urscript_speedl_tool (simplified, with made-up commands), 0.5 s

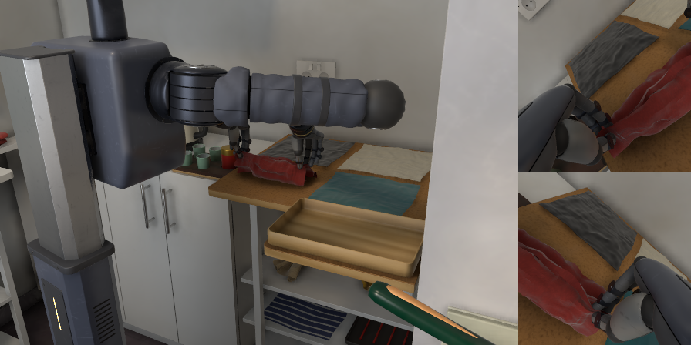R 103 492 1284, -2 99 10, 34 -9 94, 1, tips 15 33 124, 20 47 124, 5 52 124, -13 47 121, -27 49 109. L -68 491 1372, 9 99 3, -63 9 -77, 0, tips 16 -41 123, 22 -55 125, 4 -54 125, -12 -49 122, -27 -51 109. Base. Camera 1421, -1 37 93, 100 3 0

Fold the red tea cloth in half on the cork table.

right: speedl(in_tool([0.005, -0.070, 0.048, -0.13, -0.01, -0.01]), a=5)
right: rq_move(253)
right: set_thumb([0.000, 0.000, 0.000])
right: set_index([0.000, 0.000, 0.000])
right: set_middle([0.000, 0.000, 0.000])
right: set_ring([0.000, 0.000, 0.000])
right: set_little([0.000, 0.000, 0.000])
left: speedl(in_tool([0.012, 0.070, 0.048, 0.12, -0.01, 0.01]), a=5)
left: rq_move(255)
left: set_thumb([0.000, 0.000, 0.000])
left: set_index([0.000, 0.000, 0.000])
left: set_middle([0.000, 0.000, 0.000])
left: set_ring([0.000, 0.000, 0.000])
left: set_little([0.000, 0.000, 0.000])
set_base([0.000, 0.000, 0.000])
